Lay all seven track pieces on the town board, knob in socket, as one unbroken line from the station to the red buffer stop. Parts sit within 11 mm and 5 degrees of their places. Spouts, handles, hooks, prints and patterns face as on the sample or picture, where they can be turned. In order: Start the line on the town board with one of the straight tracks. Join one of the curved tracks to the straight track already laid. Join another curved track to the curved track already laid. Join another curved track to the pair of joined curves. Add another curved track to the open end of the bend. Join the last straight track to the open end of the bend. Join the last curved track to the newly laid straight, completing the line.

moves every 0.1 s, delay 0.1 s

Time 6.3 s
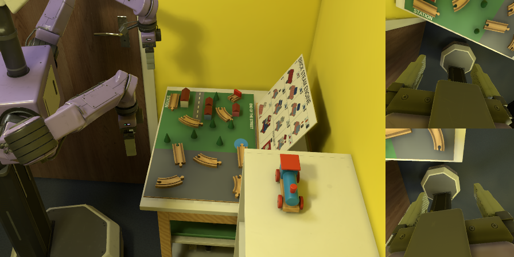C542 R444729492500600500513500401094e405660419 L453713588500600500513500401094e382653632

hold
B500500497
B500500489
B500500478
R500500499 B500500467
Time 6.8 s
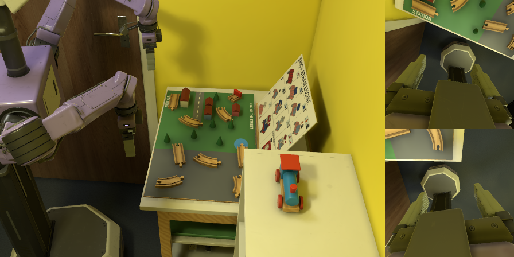C542 R444729490500600500511500401094e403660419 L454713586500600500511500401094e383653631

B500500456
L500500498 B500500447
R499500499 B500500439
R499500499 B500500433
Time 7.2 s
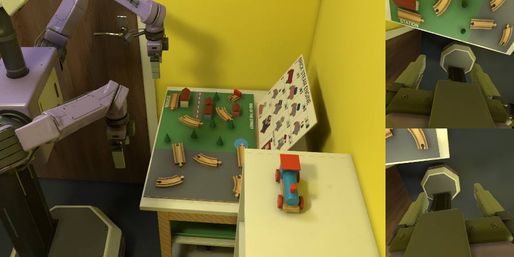C542 R438729477500600500498500400094e390660412 L462713570500600500498500400094e395653626

L500499499 B500500427
B500500422
B500500419
L500500499 B500500418
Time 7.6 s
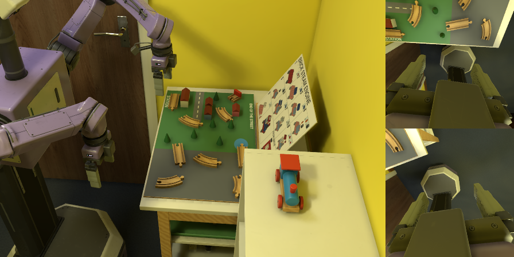C542 R425729457500600500476500403094e365660405 L469713543500600500476500403094e416653612

B500500419
B500500421
B500500425
B500500430
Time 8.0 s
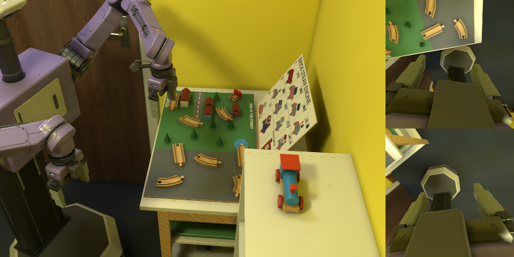C542 R407729440500600500454500411094e336660403 L470713513500600500454500411094e435653592

B500500436
L500500501 B500500444
B500500453
B500500463
